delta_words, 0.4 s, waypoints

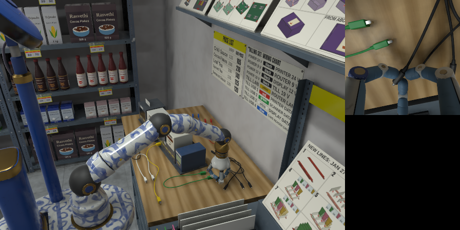R 214 905 1038, 0 100 0, 85 0 -52, 11, tips 0 -16 132, 11 7 131, -10 7 131. Base. Camera 1790, -1 46 89, 100 2 0

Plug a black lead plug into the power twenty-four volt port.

R left 8 up 14 near 8 ccw 15 close 11t500509494i495492495m503495497 B500500500
